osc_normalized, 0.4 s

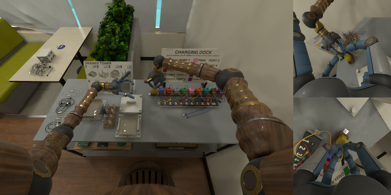R 785 -70 112, 7 6 -100, 99 -12 7, 2, tips 0 -9 179, 14 2 177, -1 12 178, -13 -1 179. L 701 101 208, 0 -100 1, -100 0 0, 40, tips 0 30 162, 146 0 158, 0 -30 163, -145 0 158. Base. Head 0 54. Camera 113 2 886, 58 0 -81, 0 -100 0

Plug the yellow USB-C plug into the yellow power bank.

[-0.014, -0.016, -0.050, 0.038, -0.043, 0.002, 1.00, 0.000, 0.000, 0.000, -0.003, -0.001, 0.006, -0.004, -0.004, 0.006, 0.000, 0.006, 0.006, 0.000, -0.004, 0.001, 0.000, 0.000, 0.000, 0.58, 0.000, 0.000, 0.000, 0.000, 0.000, 0.000, 0.000, 0.000, 0.000, 0.000, 0.000, 0.000, 0.000, 0.000, 0.000, 0.000, 0.000]
